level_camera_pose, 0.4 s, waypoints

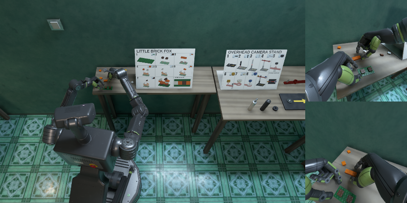R -335 1294 1054, -49 87 -6, -10 1 99, 16, tips 15 25 125, 16 68 125, 6 44 74, -10 40 66, -21 39 60. L -376 1305 989, 66 75 -4, -6 0 -100, 11, tips 15 -29 124, 15 -66 125, 7 -43 74, -10 -40 66, -21 -39 59. Base. Camera 2108, 0 84 55, 100 0 0
R416823513451587494490501599016t500500500i500500500m500500500r500500500l500500500 L406826497566575496494500400011t500500500i500500500m500500500r500500500l500500500 B500500500

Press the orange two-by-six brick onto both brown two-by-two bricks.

R413828514451587496493500600015t500501500m500500499 L409828497566575497495500400011t500501500i501500500 B500499500
